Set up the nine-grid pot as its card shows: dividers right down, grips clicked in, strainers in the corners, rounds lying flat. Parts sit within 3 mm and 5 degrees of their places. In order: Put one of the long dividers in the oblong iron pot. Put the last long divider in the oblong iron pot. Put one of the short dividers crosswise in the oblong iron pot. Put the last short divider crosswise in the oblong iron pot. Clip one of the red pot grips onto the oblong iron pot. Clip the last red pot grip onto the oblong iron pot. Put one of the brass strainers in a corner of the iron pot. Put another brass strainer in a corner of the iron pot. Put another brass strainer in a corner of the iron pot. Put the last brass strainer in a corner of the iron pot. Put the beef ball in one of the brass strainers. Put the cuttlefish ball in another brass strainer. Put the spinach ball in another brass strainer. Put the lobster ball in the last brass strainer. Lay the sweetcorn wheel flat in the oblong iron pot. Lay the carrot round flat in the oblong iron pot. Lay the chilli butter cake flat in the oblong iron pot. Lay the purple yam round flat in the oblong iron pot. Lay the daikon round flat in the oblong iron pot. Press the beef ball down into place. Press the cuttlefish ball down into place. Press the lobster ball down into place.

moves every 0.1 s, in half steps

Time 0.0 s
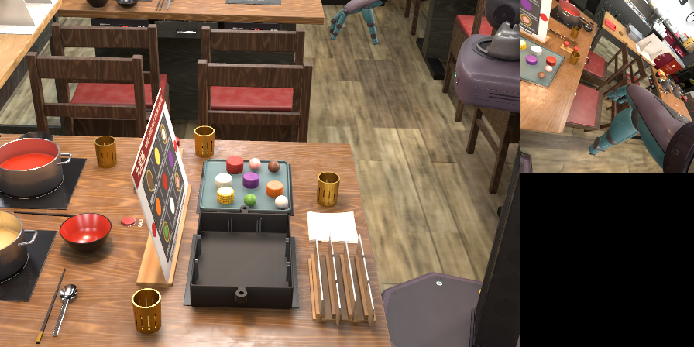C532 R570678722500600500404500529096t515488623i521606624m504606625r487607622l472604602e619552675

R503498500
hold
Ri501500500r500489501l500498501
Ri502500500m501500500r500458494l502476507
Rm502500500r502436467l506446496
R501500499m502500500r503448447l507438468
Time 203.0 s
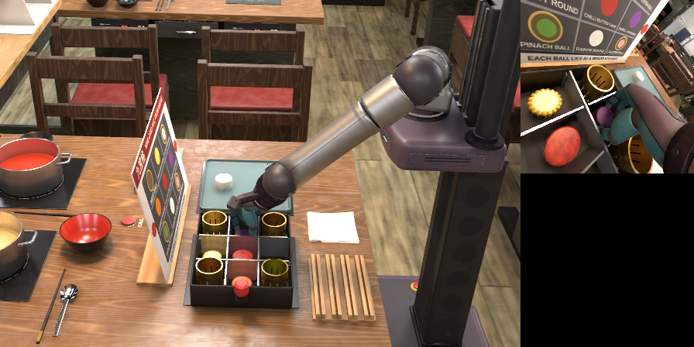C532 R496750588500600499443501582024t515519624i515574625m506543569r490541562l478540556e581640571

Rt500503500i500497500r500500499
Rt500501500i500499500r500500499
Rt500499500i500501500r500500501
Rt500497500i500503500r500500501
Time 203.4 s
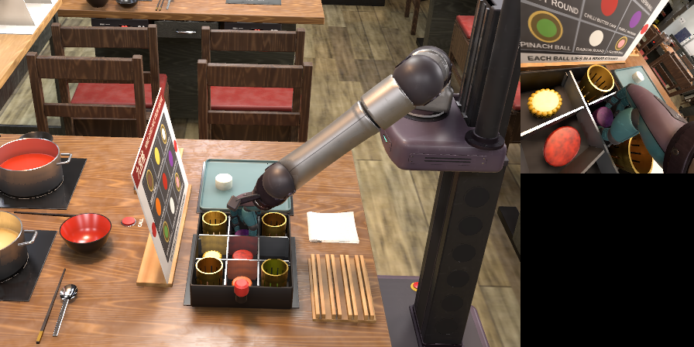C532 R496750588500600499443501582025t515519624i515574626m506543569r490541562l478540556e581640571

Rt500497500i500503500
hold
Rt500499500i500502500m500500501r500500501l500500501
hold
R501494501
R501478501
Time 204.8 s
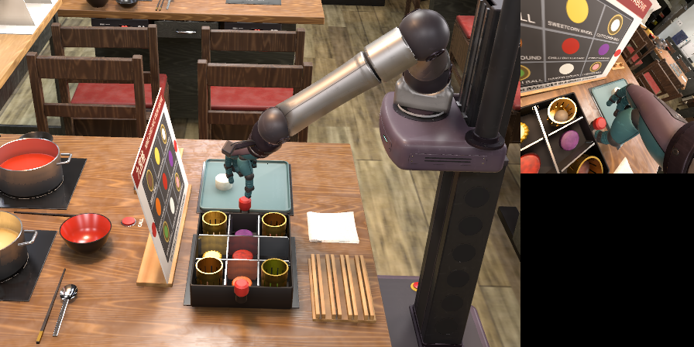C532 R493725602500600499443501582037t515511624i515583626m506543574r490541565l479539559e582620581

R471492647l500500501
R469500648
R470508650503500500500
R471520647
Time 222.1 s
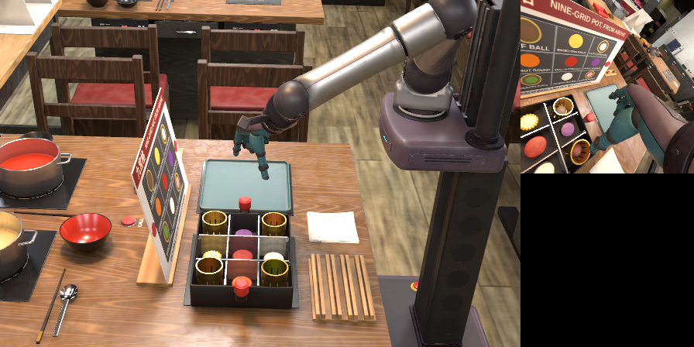C532 R499704595498600504439496579068t515490624i516603625m506543574r490540565l478539559e595610585

R511494501518464508500
R511498501519460510500
R513500502519460510500
R513502502519460510500
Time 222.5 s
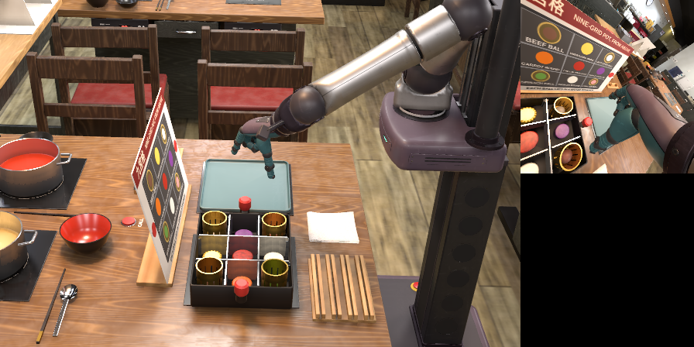C532 R500704595491599513424485564068t515490624i516603625m506543574r490540565l478539559e602610584

R513508502519460510500
R513514502519460510500
R511520501519462510500
R510530502518464508500
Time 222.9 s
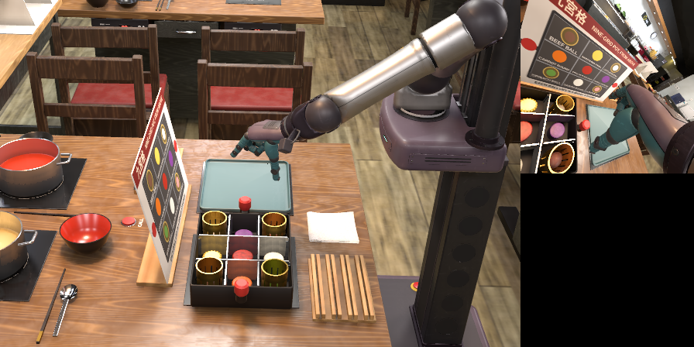C532 R502706596482596521413475543068t515490624i516603625m506543574r490540565l478539559e609614582

R508548503514474506500
R508568503
R507590502
R505600503
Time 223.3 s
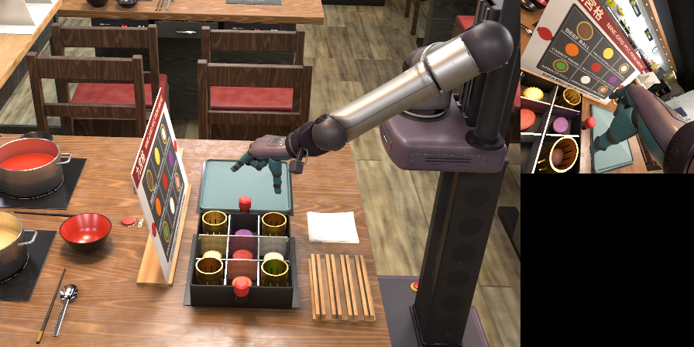C532 R503718596478595524411471534068t515490624i516603625m506543574r490540565l478539559e612623575

R503588503
R503568503
R503540503
hold
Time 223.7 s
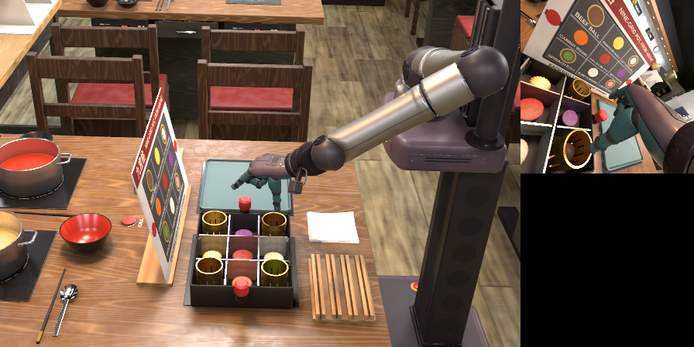C532 R503729596478595524411471534068t515490624i516603625m506543574r490540565l478539559e610633569

hold
hold
R500500503500498500500
hold
hold
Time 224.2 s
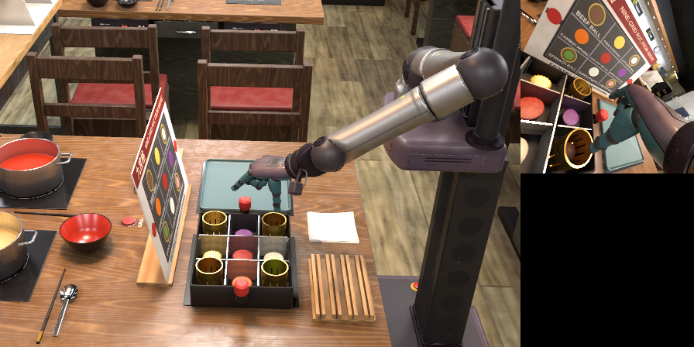C532 R503729596478595524410471534068t515490624i516603625m506543574r490540565l478539559e610634569

R501498501
R501508501500500503500
R503526500503500506500
R503544500504500507500
R503558500
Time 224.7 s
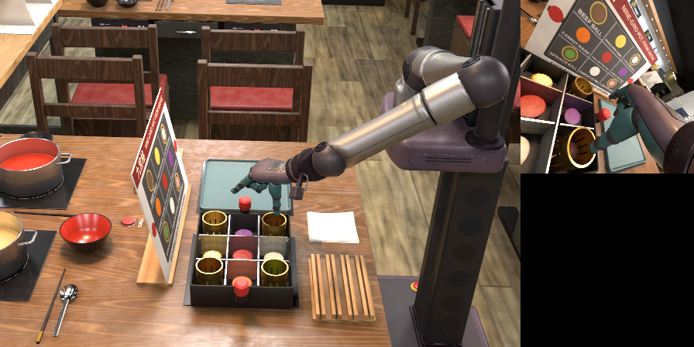C532 R503732596476594524411469533068t515490624i516603625m506543574r490540565l478539559e612640567

R501558501
R501550501
R500534500
R497520494499500501500
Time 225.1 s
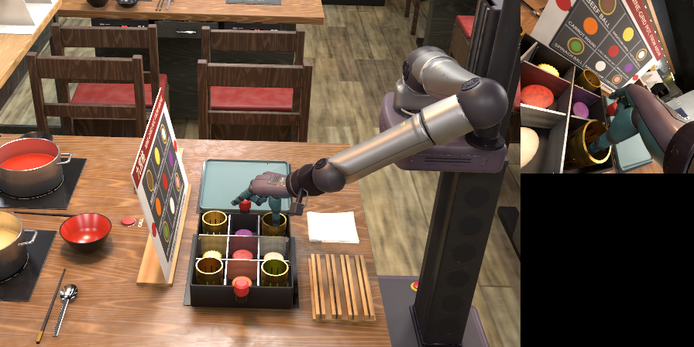C532 R503741596475594525411467533068t515490624i516603625m506543574r490540565l478539559e612649564

R498510491
hold
R499494496
R500474500
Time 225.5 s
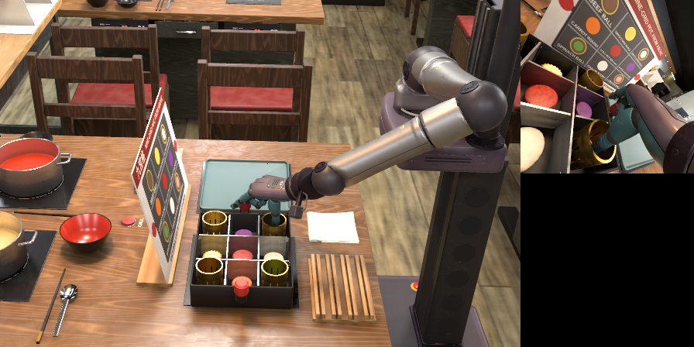C532 R503742595475594525411468533068t513489623i516603625m506543574r490540565l478539559e612649564

R499444501t503500500
R500410503
R498384504t500499500
R494372508t499500500
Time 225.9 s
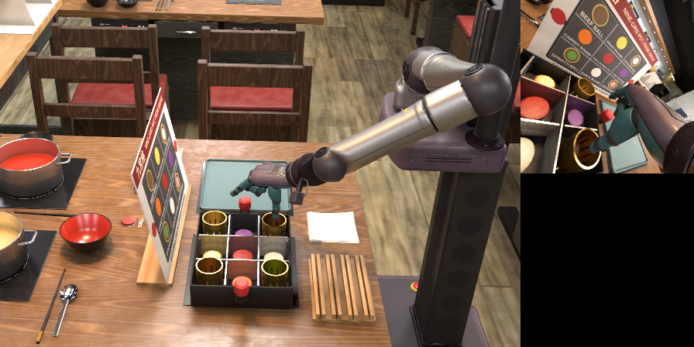C532 R502730595475594525411467533068t516489623i516603625m506543574r490540565l478539559e613639567

R485372513497504497500
R476382519492512494500
R468398524488522489500
R460414528484530488500
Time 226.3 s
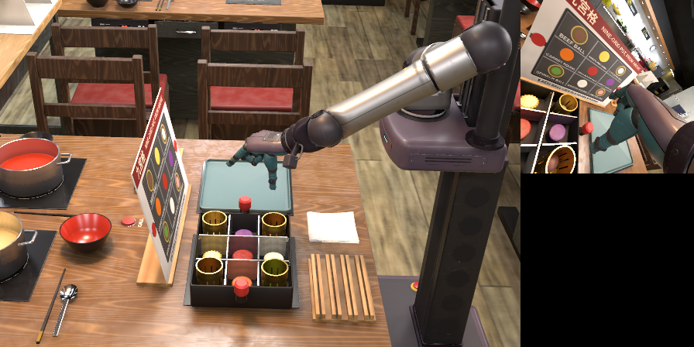C532 R499711597478595523412471539068t515490624i516603625m506543574r490540565l478539559e610621576

R456430529482532486500
R459448529482530486500
R469464522487522488500
R481478515492514494500
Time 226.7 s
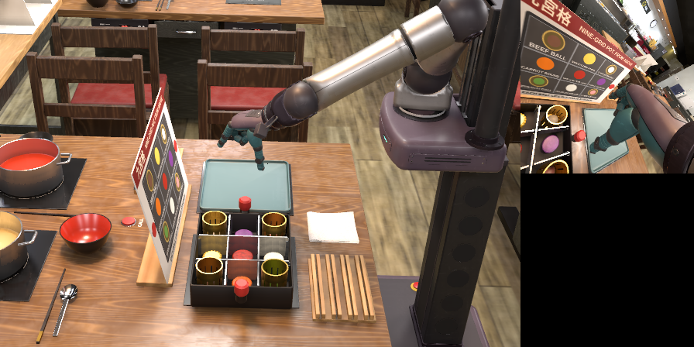C532 R493702600489598517418482555068t515490624i516603625m506543574r490540565l478539559e599611585

R493490507
hold
hold
R511510501500512506500
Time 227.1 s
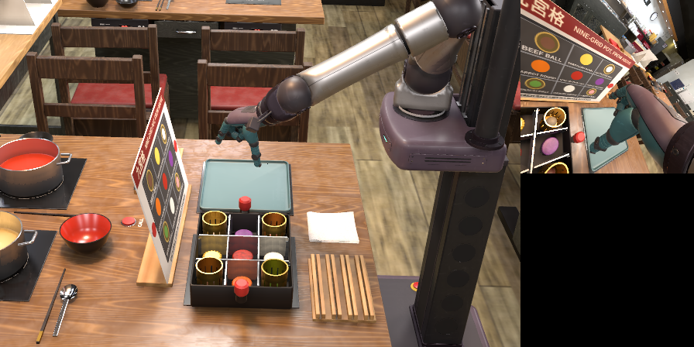C532 R492700601491598515420483557068t515490624i516603625m506543574r490540565l478539559e597610586

R521524500499522511500
R531536496499532514500
R534542496499538517500
R534542496498542518500e521564452
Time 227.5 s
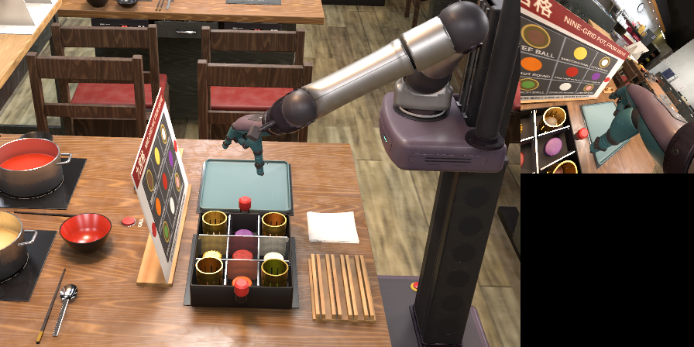C532 R495705600487598517430479569068t515490624i516603625m506543574r490540565l478539559e601617579

R531542496499542520500e518566454
R531542496499542520500
R529542496499542520500
R527542497499540517500
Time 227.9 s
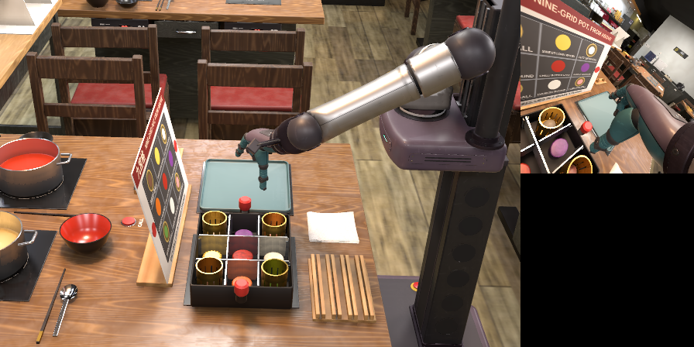C532 R500712600480596520451473583068t515490624i516603625m506543574r490540565l478539559e604627572

R524542497498538515500
R527554497498526510500
R529566496500514506500
R526568499
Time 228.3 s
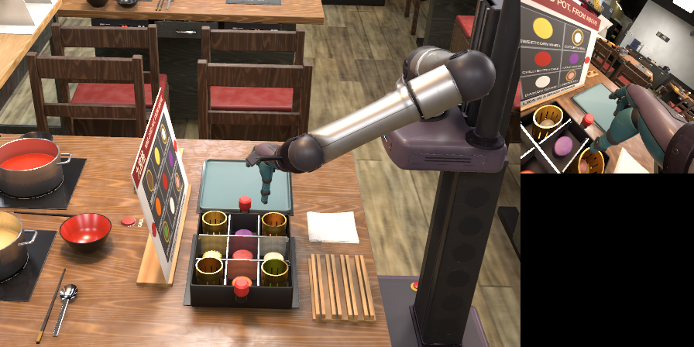C532 R504721599477595522468471590068t515490624i516603625m506543574r490540565l478539559e604636568

R518558500
R510538502
hold
hold
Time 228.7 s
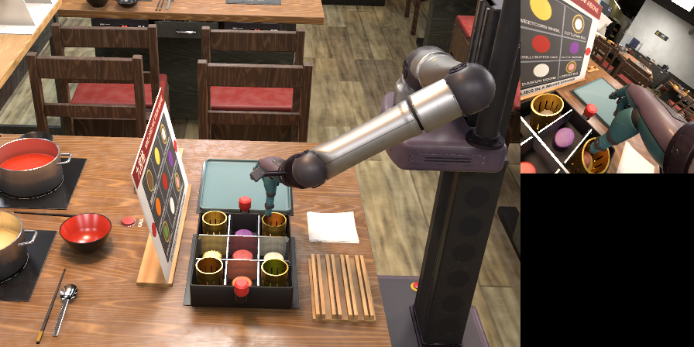C532 R506728599477595523468470590068t515490624i516603625m506543574r490540565l478539559e605641566

hold
hold
R500514500
R500530500
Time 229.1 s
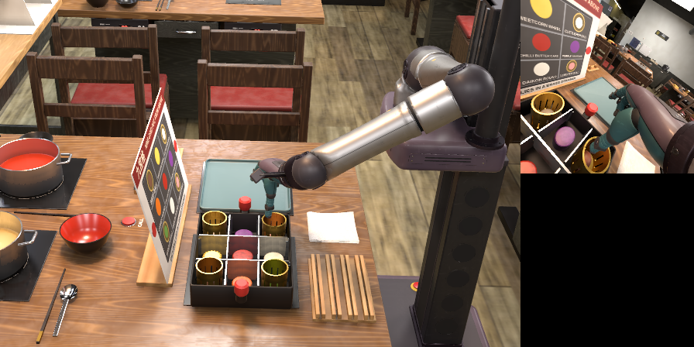C532 R506730599477595523468471590068t515490624i516603625m506543574r490540565l478539559e604642566

R500548500
R501556501
R501554501
R503546503
